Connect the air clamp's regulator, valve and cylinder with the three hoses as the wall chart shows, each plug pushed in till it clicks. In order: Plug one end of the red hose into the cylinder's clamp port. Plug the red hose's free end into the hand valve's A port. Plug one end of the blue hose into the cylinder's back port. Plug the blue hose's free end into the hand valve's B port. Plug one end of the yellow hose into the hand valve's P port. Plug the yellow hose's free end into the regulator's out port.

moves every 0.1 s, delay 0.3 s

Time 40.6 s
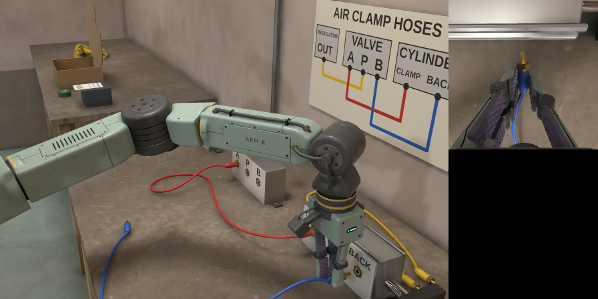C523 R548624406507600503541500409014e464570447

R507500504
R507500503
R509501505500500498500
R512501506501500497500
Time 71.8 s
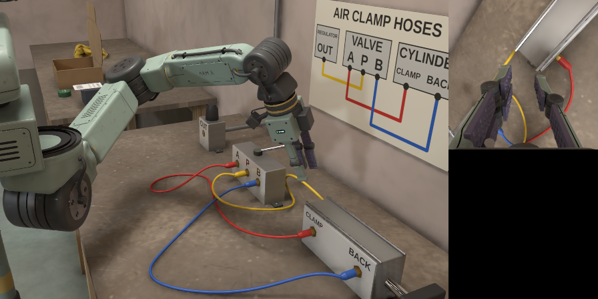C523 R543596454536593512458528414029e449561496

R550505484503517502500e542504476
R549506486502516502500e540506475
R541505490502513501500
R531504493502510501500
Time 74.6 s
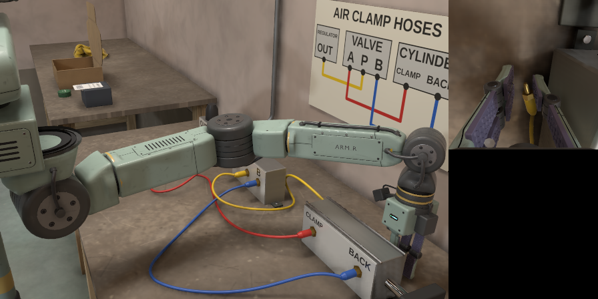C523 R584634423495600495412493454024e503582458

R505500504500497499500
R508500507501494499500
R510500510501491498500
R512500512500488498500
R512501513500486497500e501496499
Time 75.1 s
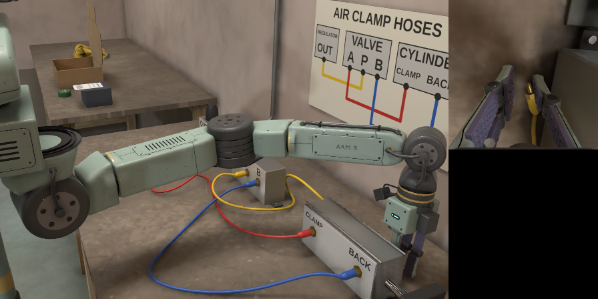C523 R585634425496600495413494451024e503582458

R512501512500486497500e499497500
R511499513500486497500
R508500509500489498500
R505501506500493499500
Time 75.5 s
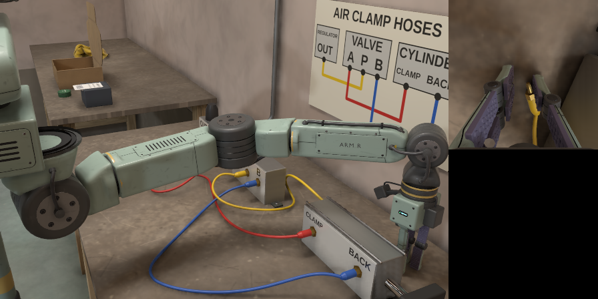C523 R590635429500600495423497436024e504581457

R502500503500497499500
hold
hold
hold
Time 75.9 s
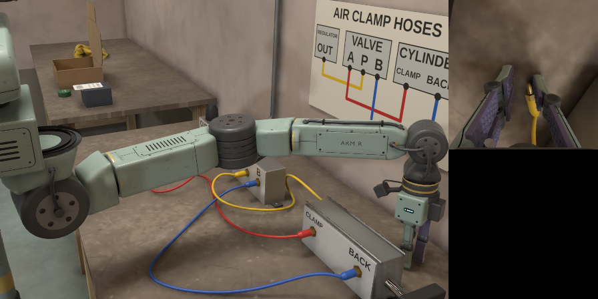C523 R593635433503600495433498426024e504581456

hold
hold
R499500498500494499505
R499500497499488499500
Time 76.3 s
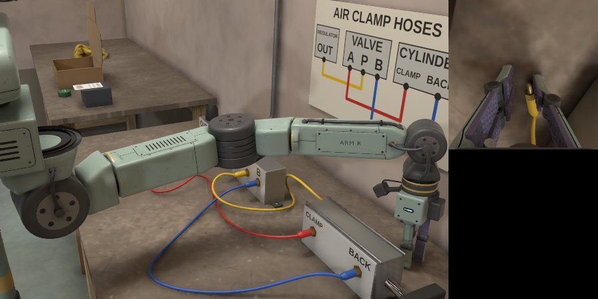C523 R593634433503600495433498425024e504581457

R499500497498487499500
R499500497498489498500
R498499499499494499500
R496499502500498500500
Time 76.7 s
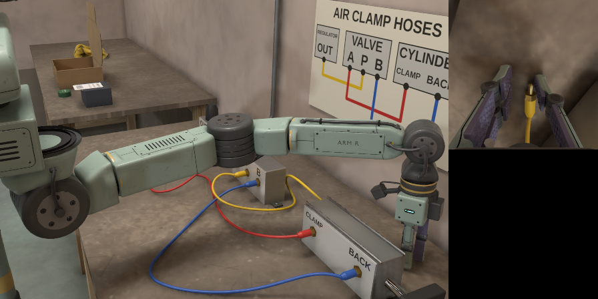C523 R593634432505600494442498418029e503581458

R493500504
R489501507
R485500509e487497518
R484500509e485497519
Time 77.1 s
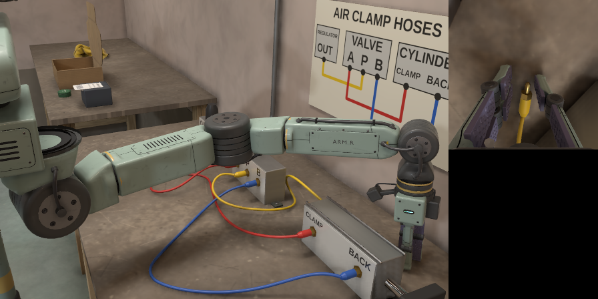C523 R592634432507600494449498414029e502582461

R487500508e489498514
R490501506
hold
hold
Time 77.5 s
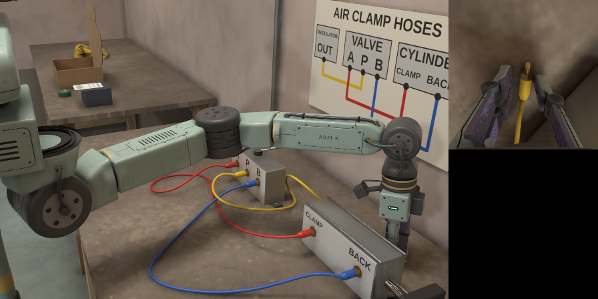C523 R585634436507600494449499414029e497581468

hold
R500500500500500500471
hold
hold
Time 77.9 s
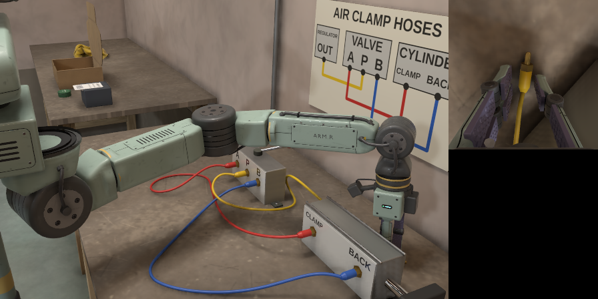C523 R584634437507600494449498414029e495581471

hold
hold
hold
hold
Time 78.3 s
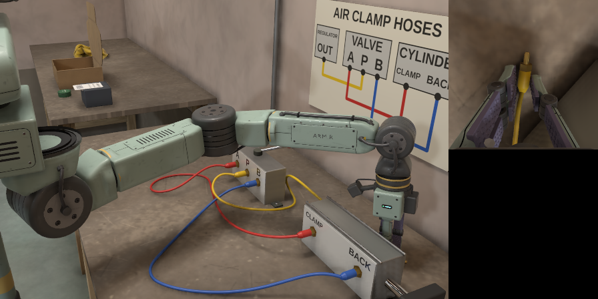C523 R584634437507600494449498414015e495581471

hold
hold
hold
hold
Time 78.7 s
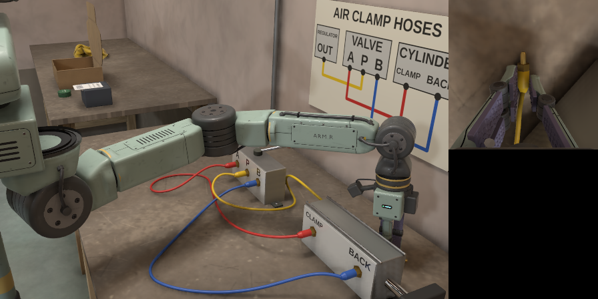C523 R584634437507600494449498414014e495581471

hold
R500489500
R501476501
R503461501500500499500
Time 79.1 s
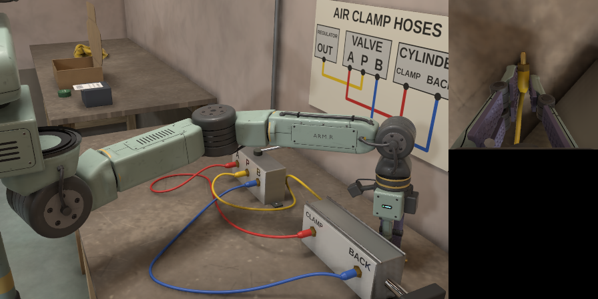C523 R584634437507600494449498414014e495581471

R503451502501500497500e499474495
R500447502502499495500e496472498
R496446501502498493500e490472503
R486452499502497492500e481474512
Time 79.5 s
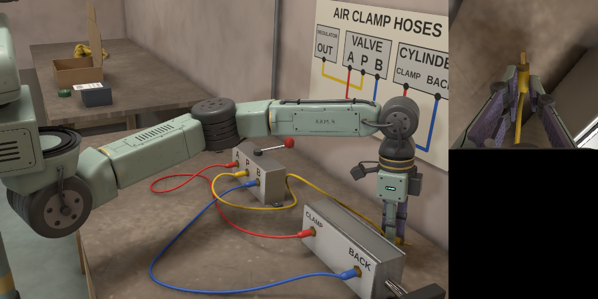C523 R585622438508599494449499414014e495577469

R474457498503495491500e472476521
R463466496502495492500e467481525
R455474495501496494500e464484525
R450479496500496496500e462486524
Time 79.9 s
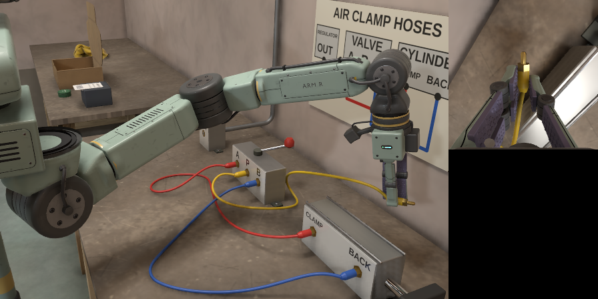C523 R580600438519598498452508412014e490565471

R449483499500496499500e464489520
R447486501499495501500e464491518
R446488503499495502500e464494517
R446490506499495504500e465495515
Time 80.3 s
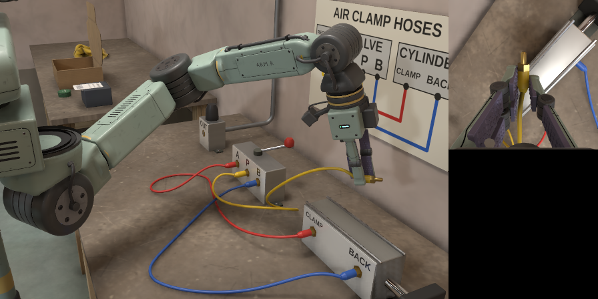C523 R564590436529596502459514410014e474557483

R447492509498495505500e466497513
R447493511498495506500e464499513
R446494514498495507500e463501512
R447496516499495507500e462502510
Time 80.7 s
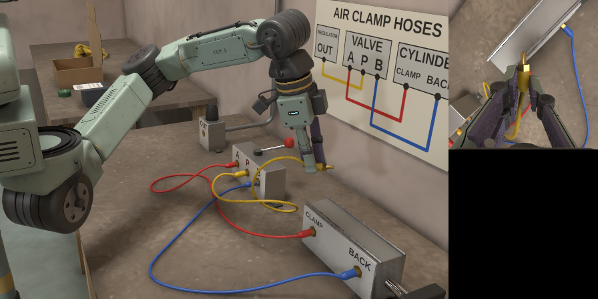C523 R538583438527596503466512407014e458554490

R449498518499494507500e462504509
R449499522500494507500e460506508
R450500525500494507500e456505506
R453501528501493506500e447496499
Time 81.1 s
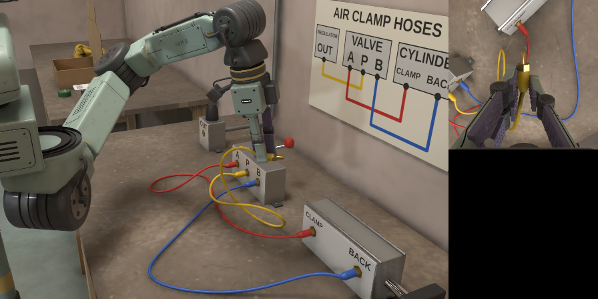C523 R515581444519598503472509404014e442554496

R454502531502492506500e443495495
R456504533502492505500e441494489
R459506536503492503500e443498486
R462507539504492502500e444498482
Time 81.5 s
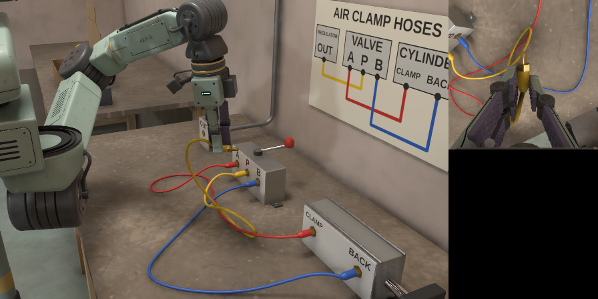C523 R494581456511599506482508402014e421555498

R465507540504492502500e451503483
R466509542505492502500e455502480
R469510543505492500500e458502478
R471511546505492500500e463505480
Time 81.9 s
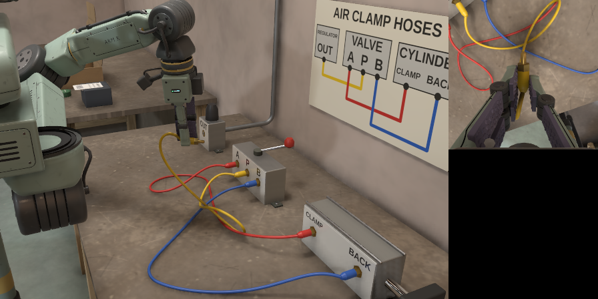C523 R479584470506599511492511401014e396555493

R474511546505492499500e469501479
R477513548506492499500e473502481
R478513548506492498500e480511489
R482514549504492497500e486517496
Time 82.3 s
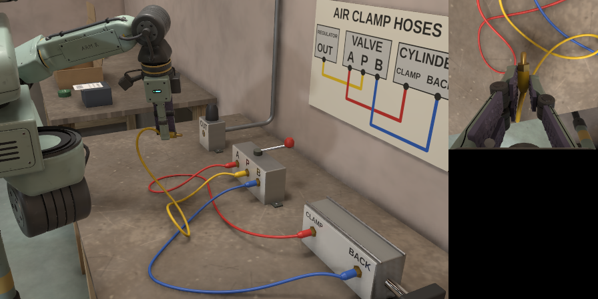C523 R465588488504598518504517402014e378557484

R484516551504492497500e491516499
R487516550503493498500e496514502
R491516550502493498500e501513506
R495518550501493497500e506513510
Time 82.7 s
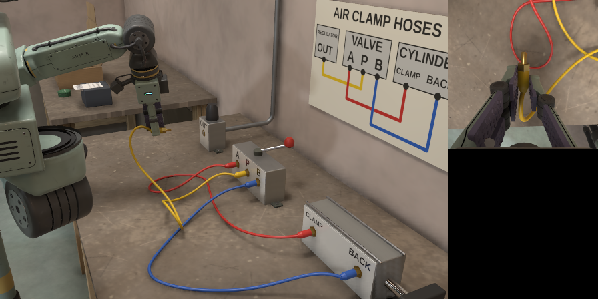C523 R455595512505597525518524404014e368561479

R499520552500493497500e511513514
R503520551499494498500e517513518
R507521551498495498500e523512521
R511521549496495498500e528511522
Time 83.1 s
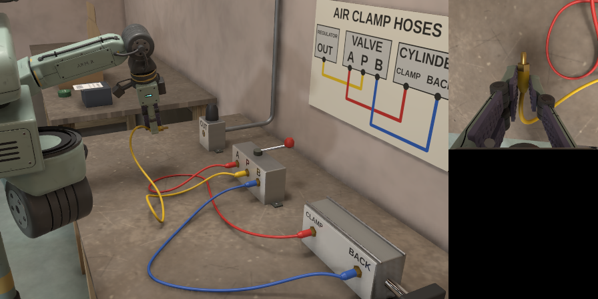C523 R451602534505596526529524407014e368567481

R515522547495495498500e535510524
R521523546493496499500
R524523541492497499500
R527522535491497500500
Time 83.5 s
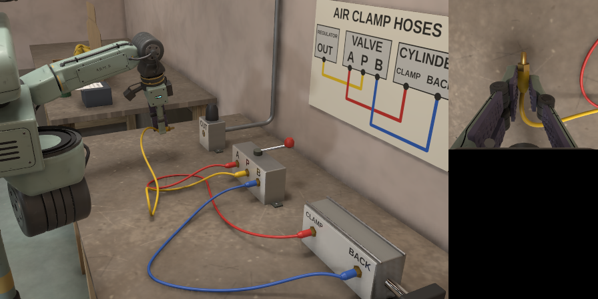C523 R453611556506598521537517409014e377572489

R527520527492498500500
R523514516494499500500
R516510509496500500500
R509505503
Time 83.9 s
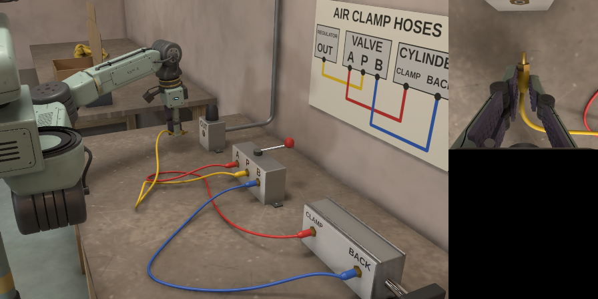C523 R463621572506600507541504409014e398577500

R504501500
hold
hold
R506499503
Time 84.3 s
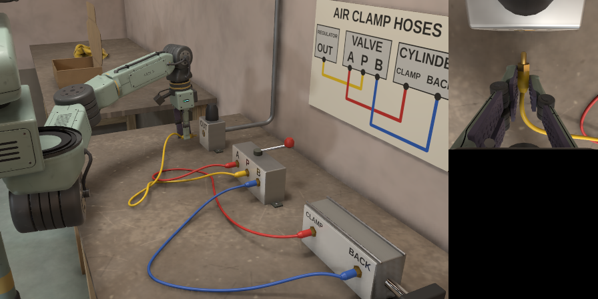C523 R468624576506600502542500409014e411579503

R510498505
R511498505
R509499504
R508500503
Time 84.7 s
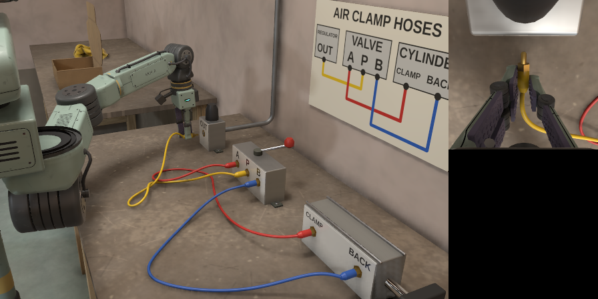C523 R470624576506600502542500409014e412579503

R507500503
R507500503
R507500504501500499500
R509500504
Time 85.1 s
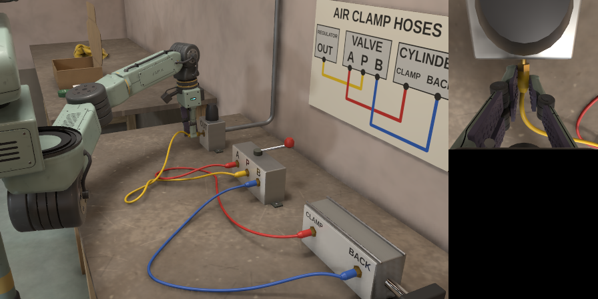C523 R474624578506600502542500409014e418578504

R511500505501500498500e508497499
R513501506
R515501507502500497500
R515501507
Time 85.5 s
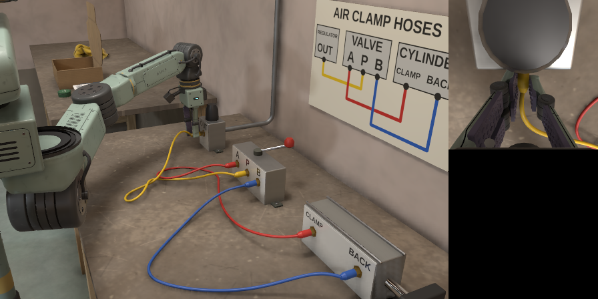C523 R475624579505600502541500409014e422579504

R510501505
R505500503502499498500
R500500500502499500500
R499499500501500500500
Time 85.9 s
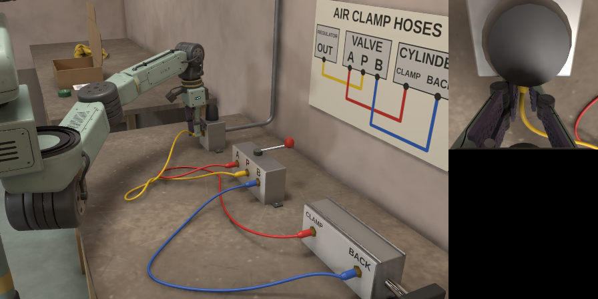C523 R477624579505600501541499409014e425578504

hold
hold
R500500500500500500515
hold
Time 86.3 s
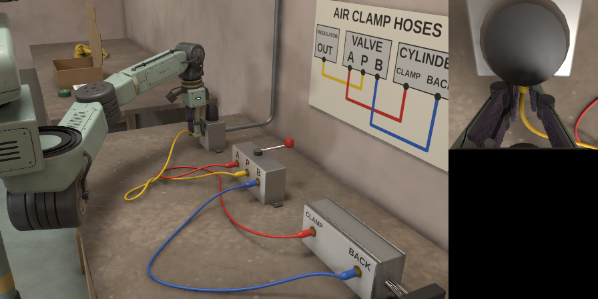C523 R477624579505600502542500409014e424578504

hold
hold
hold
hold
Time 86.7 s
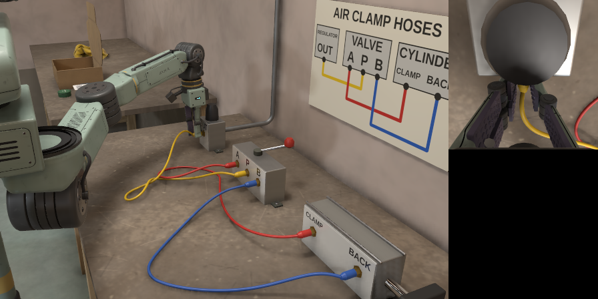C523 R476624579505600502542500409018e424578504

R500498499
R499490499
R496479498501500500531
R488466495505500499500
R479457492509500499500e458477492
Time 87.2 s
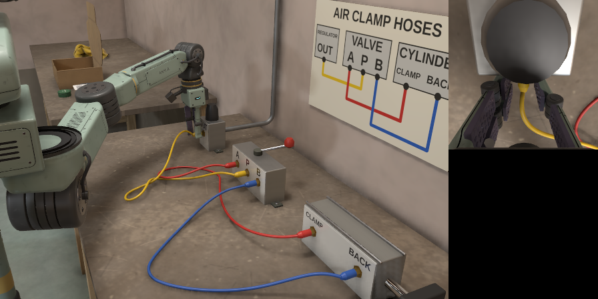C523 R476624579505600502542500409029e423578504

R471457489513499499500
R467461486516499499500
R465466484517500499500
R466471485517500499500e443487473
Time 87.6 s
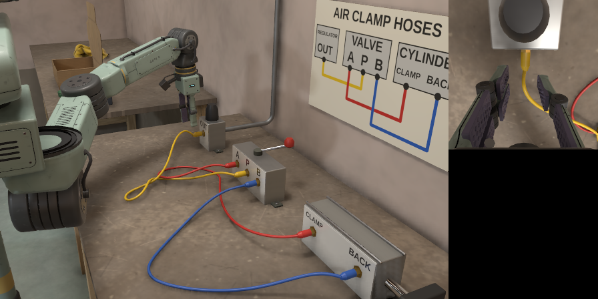C523 R471610577506599510542506409041e414571502

R473479488514500499500
R481487492510500500500
R490493496505500500500
hold
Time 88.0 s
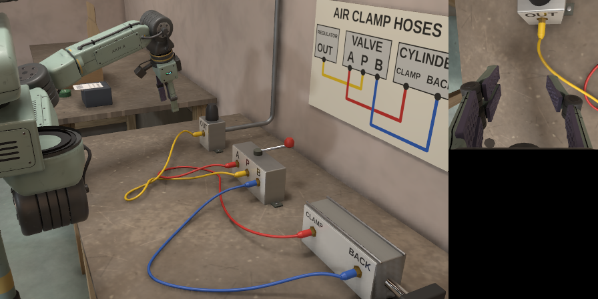C523 R457595571507593535543529414060e387564493

hold
hold
hold
hold
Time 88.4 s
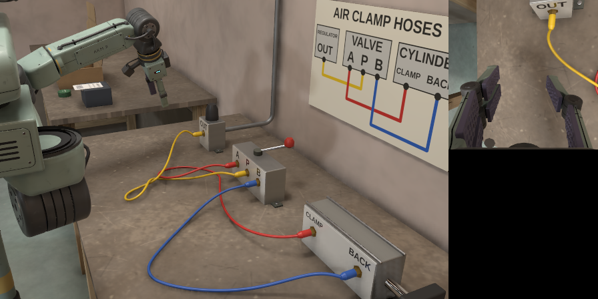C523 R451591569508589544543537418060e379563488

hold
hold
hold
hold
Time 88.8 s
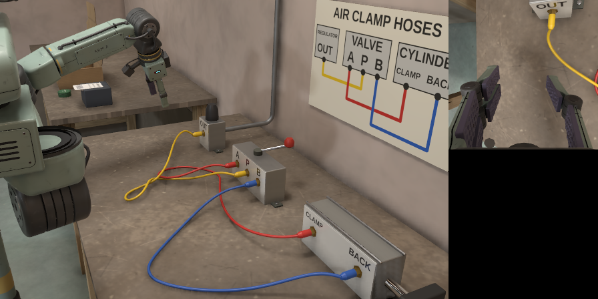C523 R451591569508590544543537418060e379563488

hold
hold
hold
hold
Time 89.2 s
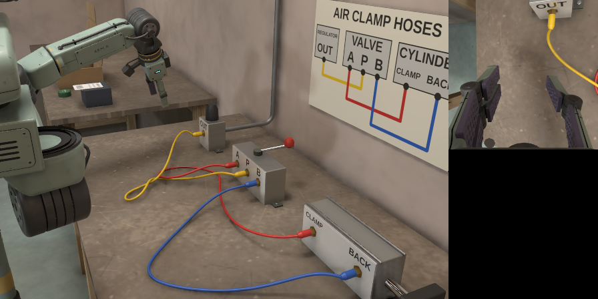C523 R451591569508590544543537418060e379563488

done
